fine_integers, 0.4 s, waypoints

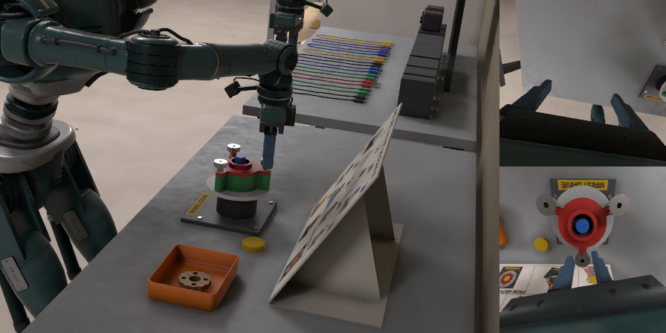R 505 -34 956, -1 0 -100, -25 97 0, 33. L 440 352 1062, 0 0 -100, 0 -100 0, 110. Base. Camera 841 -1533 1540, -22 90 -37, 96 27 8
50521,-3365,95641,3906,-31097,-25,3259,44017,35185,106171,31413,27,11,11000,0,0,0

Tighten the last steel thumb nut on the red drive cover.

50557,-3363,95694,17674,-25889,-118,3259,44041,35163,106193,31415,24,10,11000,-17,12,0
